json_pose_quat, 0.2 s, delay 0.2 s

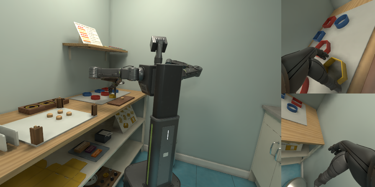R 406 -288 226, 0 0 -100, 100 0 0, 81, tips 13 -10 103, 18 89 104, 3 90 105, -11 90 102, -24 88 86. L 502 235 46, 1 0 -100, -96 -28 -1, 81, tips 13 8 104, 20 -86 105, 5 -87 105, -8 -34 55, -18 -33 50. Base. Camera -983 678 406, 87 -45 -22, -45 -89 6
{"right": {"position": [0.406, -0.288, 0.226], "rotation": [0.001, -0.707, -0.707, 0.000], "gripper": 0.081, "thumb": [0.013, -0.010, 0.103], "index": [0.018, 0.089, 0.104], "middle": [0.003, 0.090, 0.105], "ring": [-0.011, 0.090, 0.102], "little": [-0.024, 0.088, 0.086]}, "left": {"position": [0.502, 0.235, 0.046], "rotation": [0.005, -0.801, 0.598, -0.005], "gripper": 0.081, "thumb": [0.013, 0.008, 0.104], "index": [0.020, -0.086, 0.105], "middle": [0.005, -0.087, 0.105], "ring": [-0.008, -0.034, 0.055], "little": [-0.018, -0.033, 0.050]}, "base": [0.000, 0.000, 0.000]}

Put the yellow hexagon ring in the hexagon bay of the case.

{"right": {"position": [0.406, -0.287, 0.226]}, "left": {"position": [0.503, 0.236, 0.038], "gripper": 0.080, "thumb": [0.012, 0.008, 0.104], "middle": [0.006, -0.086, 0.105], "ring": [-0.008, -0.034, 0.054], "little": [-0.017, -0.033, 0.050]}}
